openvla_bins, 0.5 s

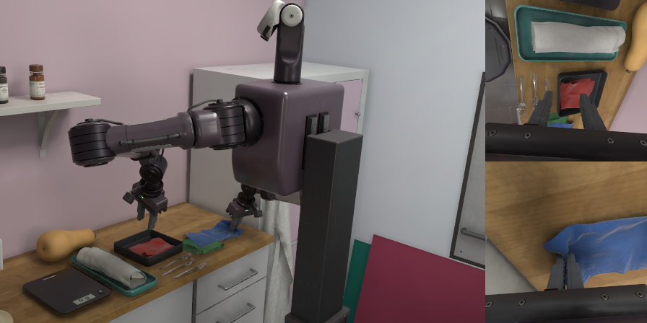R -36 255 2057, -34 80 49, -74 9 -66, 3. L -294 181 1613, -21 78 59, -72 -53 45, 40. Base. Camera 1708, 6 -96 -27

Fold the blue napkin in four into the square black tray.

128 124 127 128 128 128 8 128 128 128 128 128 128 92 128 128 128
